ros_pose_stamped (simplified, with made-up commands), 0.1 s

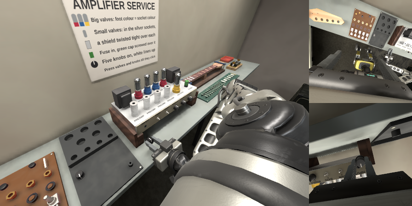R 306 -274 60, 95 -9 -29, 10 99 3, 24. L 373 155 578, 0 0 -100, 0 -100 0, 110. Base. Head -48 38. Camera 98 -64 497, 53 -59 -61, -74 -67 0
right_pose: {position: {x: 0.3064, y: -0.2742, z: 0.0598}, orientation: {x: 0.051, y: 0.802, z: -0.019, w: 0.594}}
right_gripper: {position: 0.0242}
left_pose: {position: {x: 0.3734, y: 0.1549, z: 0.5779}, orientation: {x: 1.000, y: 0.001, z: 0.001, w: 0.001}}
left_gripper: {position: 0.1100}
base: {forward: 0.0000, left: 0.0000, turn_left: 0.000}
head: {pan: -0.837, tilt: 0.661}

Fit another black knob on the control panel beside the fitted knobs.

right_pose: {position: {x: 0.2936, y: -0.3069, z: 0.0779}, orientation: {x: 0.039, y: 0.752, z: -0.025, w: 0.657}}
right_gripper: {position: 0.0002}
left_pose: {position: {x: 0.3732, y: 0.1548, z: 0.5780}, orientation: {x: 1.000, y: 0.001, z: 0.001, w: 0.001}}
base: {forward: 0.0002, left: 0.0000, turn_left: 0.000}
